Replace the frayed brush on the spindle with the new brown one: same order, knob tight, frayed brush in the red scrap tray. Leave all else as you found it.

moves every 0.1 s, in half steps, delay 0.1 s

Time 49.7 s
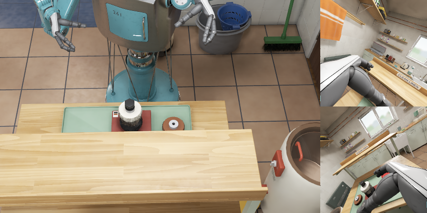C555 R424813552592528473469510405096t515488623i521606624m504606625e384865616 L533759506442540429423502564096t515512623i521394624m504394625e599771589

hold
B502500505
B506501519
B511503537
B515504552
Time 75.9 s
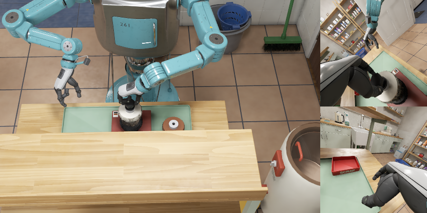C555 R416860508529591469426500433037t515511624i515583625m506544574e357819576 L476845494501600500600499509021t515478624i516429625m507456572e560804532

L502500502500406502500m500500497e515462507
L500500502500404500500m500500497
L500500502500400500500m500500497
L500500502498394500500
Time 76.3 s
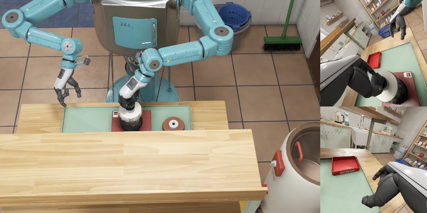C555 R416860508529591469426500433037t515511624i515583625m506544574e357819576 L477845494501600501572499570020t514478624i516429626m507456569e564797533

L500500502498388500500m500500497
L498500502498386500500e409482487
L498500502498384500500m500500497
L498498500498384500500t502486497i501516496m500500499
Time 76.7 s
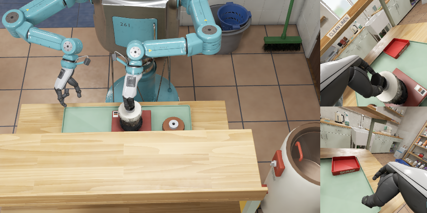C555 R416860508529591469426500433037t515511624i515583625m506544574e357819576 L477845494500600501512499599020t515478624i516430626m507456566e550793531

L498500502500384498500t501497499i500504499m500500501e389486507
L498500502500390498500t500501500i500499500e394478516
L498498502498410498500i500498500
L498498500498442500500t501502500i501499500
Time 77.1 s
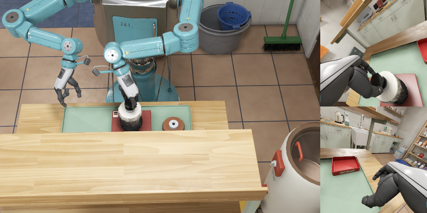C555 R416860508528591469426500433037t515511624i515583625m506544574e357818576 L477845494500600501428499570022t514479624i516428626m507456565e528791532

L500500500498494500500t501502500i501499500
L500500500498544500500t501506500i500495500m500500502e538476497
L502500500500584500500i499494500m500500505
L502500500500606500500t500503500m500500506
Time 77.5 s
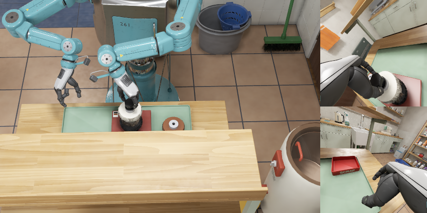C555 R416860508529591469426500433037t515511624i515583625m506544574e357818576 L476845494500600500422500563026t515482624i517425626m507456566e526790532

L502500500500614500500i499499500m500500506
L500498500500614500500
L500498500500614500500
L500500500500612500500
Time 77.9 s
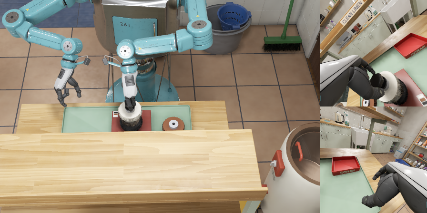C555 R416860508529591469426500433037t515511624i515583625m506544574e357818576 L477845494500600500490500599031t515485624i516421626m507457573e546788531

L500502500500608500500e575522512
L500500498502602502500m499500501
L500500498502596502500
L500500498500590502500
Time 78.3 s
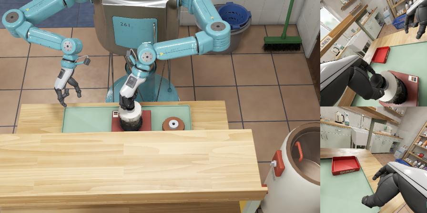C555 R416860508529591469426500433037t515511624i515583625m506544574e357819576 L477845495501600500563500577031t515485624i516421626m507456574e562792534

L500500498500588500500
L500500498500590500500
L500502498500592500500e455550484
L500502500500600500500
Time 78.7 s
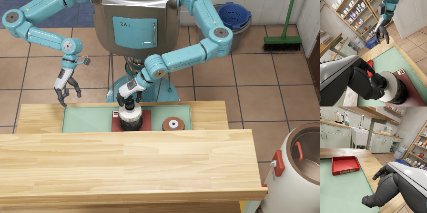C555 R416860508529591469426500433037t515511624i515583625m506544574e357819576 L477845494500600500597500524031t515485624i516422626m506456574e563800533

L500502500500608500500t500498500i499502499
L498500500498598500500t500495500i499506499
L498500502498576500500i500505500
L500498502498546498500t500496500i500504500
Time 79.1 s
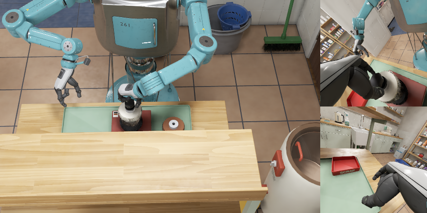C555 R416860508528591469426500433037t515511624i515583625m506544574e357819576 L477845494499600500589501454029t515483624i515424625m506456574e545806530

Lt500496500i500504500
Lt500496500i500505500
L500502500500500500500t500499500i500501500
Lt501491498i501509498m500500498
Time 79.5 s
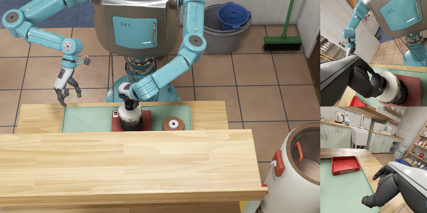C555 R416860508529591469426500433037t515511624i515583625m506544574e357819576 L477845494500600500578500437023t515479624i515428625m506457574e538805530

Lt502483496i502517496m501500497
Lt502478494i502521494
L500500500500498500500t502480495m500500497
L500500500500480500500t502478494i503521494m500500497
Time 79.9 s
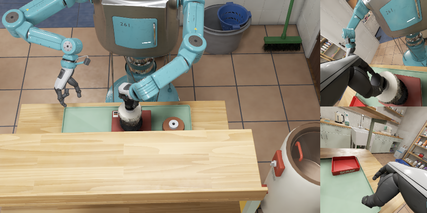C555 R416860508529591469426500433037t515511624i515583625m506544574e357819576 L477845494500600500578500437020t515478624i515430625m507457571e538805530

L500500498500454500500m500500497e562504501
L502500498500424500500m500500497
L502500498500402500500m500500497
L502500500500396500500e593480518
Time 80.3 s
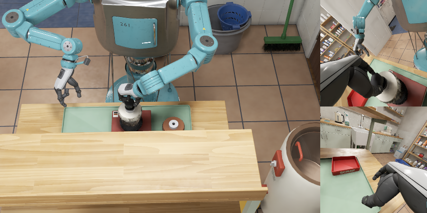C555 R416860508529591469426500433037t515511624i515583625m506544574e357819576 L477845494500600500596500472020t515477624i516429625m506456568e549806530

L500500500500398500500t502479495m500500497
L500500500500402502500
L502500500500406502500
L502500500500408500500m500499498
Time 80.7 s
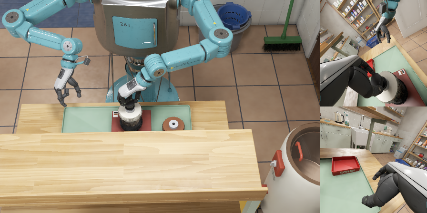C555 R416860508529591469426500433037t515511624i515583625m506544574e357819576 L477845494500600500591500542020t515477624i516430625m506456565e564800533

L500500500500402500500
L500500500500396500500
L500500500500392500500
L500500500500388500500
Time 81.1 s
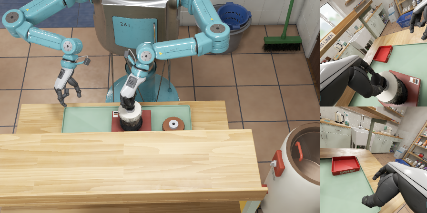C555 R416860508529591469426500433037t515511624i515583625m506544574e357819576 L477845494500600500550500587020t515477624i516429625m506455563e561794533

L500500500500384498500
L500500500500382498500t503481495i502519495e392494493
L500500500500382498500t501491498i501509498e390494501
L500500500500384498500t501500500i500499500e387482511
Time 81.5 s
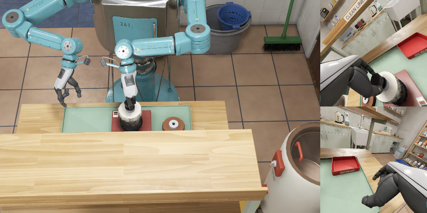C555 R416860508528591469426500433037t515511624i515583625m506544574e357818576 L477845494499600500461500592020t515478624i516430625m506455563e542792530

L500500500500400498500t500501500
L500500502500422498500t500501500i500498500
L500500502500470500500t501501500i500498500
L500500500500522500500t501503500i500496500e518486499
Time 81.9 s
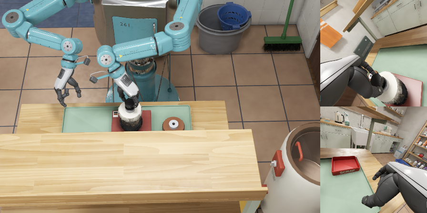C555 R416860508529591469426500433037t515511624i515583625m506544574e357819576 L477845494500600500414500551024t514480624i516427625m506455563e523791533

L500500500500566500500t501506500i500494500m500501505e554466496
L500500500500596498500m500502507
L502500500500612500500t500503500i499498500m500501509
L502498500500614500500m500500506
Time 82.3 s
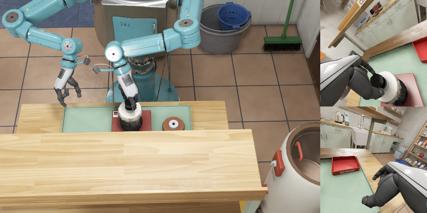C555 R416860508529591469426500433037t515511624i515583625m506544574e357819576 L476845494500600500442500581031t515484624i516421625m506457567e532787532

L500500502502614500500m500499504
L500500502502614500500
L500500500500610502500e585522511
L500500498500604502500m500500501
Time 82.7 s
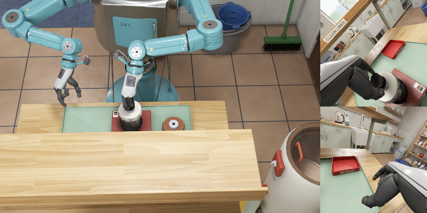C555 R416860508529591469426500433037t515511624i515583625m506544574e357819576 L477845495501600500530500595032t515486624i515421625m506456573e554789532

L500500498500598500500
L500500498500594500500
L502500498502590500500
L500500498500590502500
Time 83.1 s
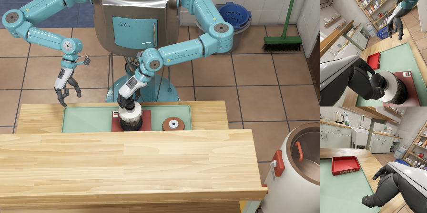C555 R416860508529591469426500433037t515511624i515583625m506544574e357819576 L477845495501600500585500553032t515486624i515421625m506456574e564794534

L500500498500592500500e467562487
L500502500500596500500
L500502500500604500500
L498500500498604500500t500495500i500504500
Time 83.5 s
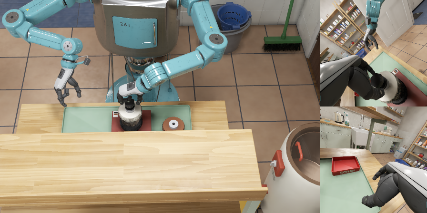C555 R416860508528591469426500433037t515511624i515583625m506544574e357818576 L477845494500600500599500489032t515486624i515421625m506456574e558805532

L498500502498588500500t500490500i500505500
L500500502500552500500t500495500
L502500500500500498500t500496500i500505500
L500500498498450498500t500502500i500505500e560500503
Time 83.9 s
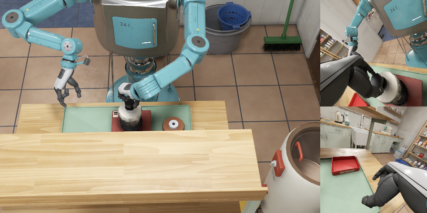C555 R416860508529591469426500433037t515511624i515583625m506544574e357819576 L476845495499600501582501442024t515480624i515426625m506456574e540806530

L500500498498412498500
L502500500500396500500t501493499i501506499m500500499
L502500500500396502500t502484497i502514497m500500497e585476517
L502500498500400502500t502476494i503521494
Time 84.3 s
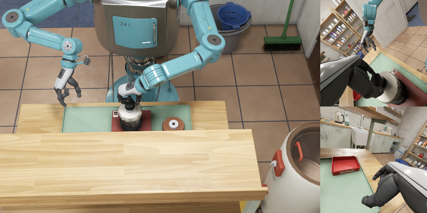C555 R416860508529591469426500433037t515511624i515583625m506544574e357818576 L476845495501600500600499490024t515481624i515428625m506456574e556806531

L500500500500404502500t502478495i502521494m500500497
L500498500498406500500t502478495i502523494m500500497e515468507
L500498500500404500500m500500497
L500500500500400502500m500500497
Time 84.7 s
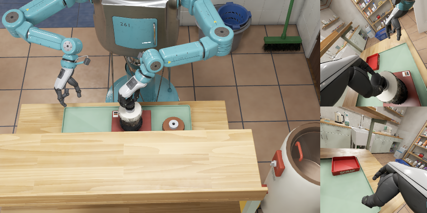C555 R416860508529591469426500433037t515511624i515583625m506544574e357819576 L477845494501600500577499563020t515478624i515428625m507456570e564798533

L500500500500396502500m500500497
L500500500500390500500
L500500498500386500500t501480495i504522494m500500497e411482487
L500500498500384500500
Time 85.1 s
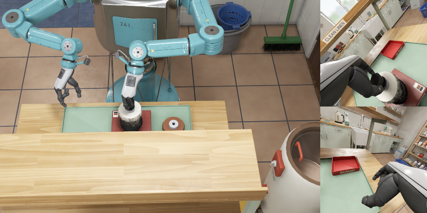C555 R416860508529591469426500433037t515511624i515583625m506544574e357819576 L477845494500600500512499599020t515478624i514428625m507456566e555795531

L500500500500384500500t500486497i502514497e396492498
L500500500500384500500t500496499i499503499m500500501e389478507
L500500500500390498500t501500500i498499500m500500502e395482514
L500498500498410498500t501501500i499498500
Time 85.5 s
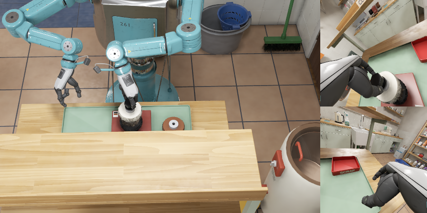C555 R416860508528591469426500433037t515511624i515583625m506544574e357818576 L477845494500600500435500576022t514479624i515428625m507456565e534791531

L500500500500444500500t501501500i500498500
L500500500500496502500t501502500i500498500
L500500500500546500500t501506500i500494500m500500502e537482495
L500500500500586500500m500500505
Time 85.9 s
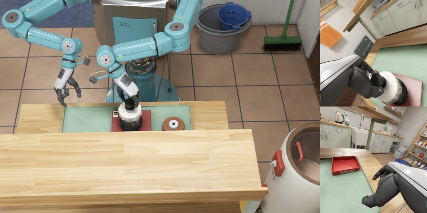C555 R416860508529591469426500433037t515511624i515583625m506544574e357819576 L476845494500600500418500557026t515481624i515425626m507456566e523792533

L502500500500606500500t500503500i500497500m500500506
L502500500500614500500m500500505
L500500500500614500500
L500500502502614502500m500500502e604508508
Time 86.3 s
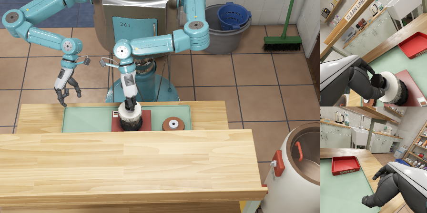C555 R416860508529591469426500433037t515511624i515583625m506544574e357819576 L477845494501600500480500598032t515485624i515421626m507456573e541789531

L500500502502614502500
L500500500500610502500
L500500498500604502500
L500500498500598500500
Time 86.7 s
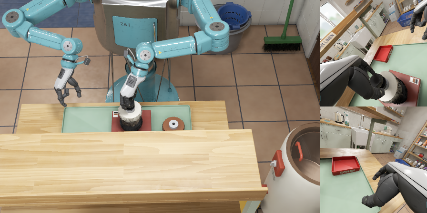C555 R416860508529591469426500433037t515511624i515583625m506544574e357818576 L477845495501600500557500582032t515485624i515421626m507457574e560792533

L500500498500594500500
L500500498500592500500
L500500498500592500500
L500500498500596500500e451548484
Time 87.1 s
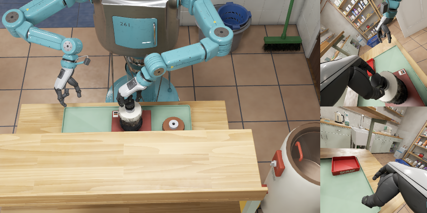C555 R416860508529591469426500433037t515511624i515583625m506544574e357818576 L477845494501600500596499529032t515485624i515421626m507456574e564799533

L500502500500604500500
L500502500500608500500t500497500i501503500
L498500502500592500500t500492500i501505500
L498500502500570500500t500495500i501506500
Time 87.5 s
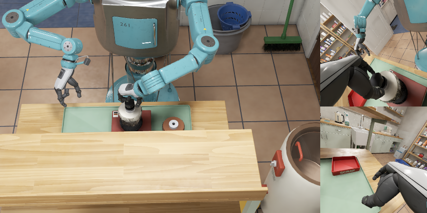C555 R416860508529591469426500433037t515511624i515583625m506544574e357819576 L477845494499600500591501458030t515484625i515422626m507456574e550806530

L500498502500540500500t500496500i500506500
L500498500t500501500i500506500
L500500498498502498500t500497499i500503499
Lt500489498i501509498m500500498
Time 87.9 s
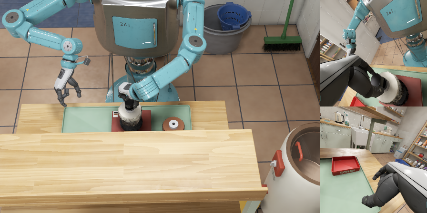C555 R416860508529591469426500433037t515511624i515583625m506544574e357819576 L477845495499600501577501437024t516481625i515428626m507456574e538805530

Lt501481496i502517495m500500497
Lt501482496i502518495m500500497
L500500500500496500500t501481496i502519495m500500497
L500500500500474500500m500500497
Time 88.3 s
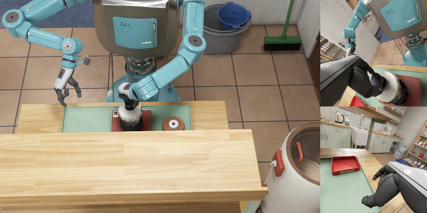C555 R416860508529591469426500433037t515511624i515583625m506544574e357819576 L477845494500600500577500437020t515478624i516429625m507456572e537805530

L500500498500448500500m500500497e570502502
L502500498498420500500m500500497
L502500498500400500500t502479494i502521494m500500497
L502500498500394502500m500500497
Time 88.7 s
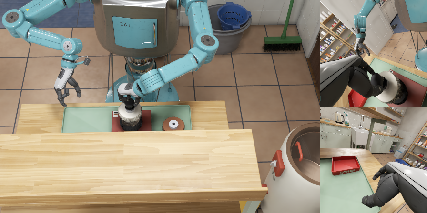C555 R416860508529591469426500433037t515511624i515583625m506544574e357819576 L477845494501600499597499475020t515478624i516430625m507456567e550806530

L500500498500398502500m500500497
L500500500500404502500m500500497e541456513
L500500500500406502500
L502500500500406500500m500499499e498470502
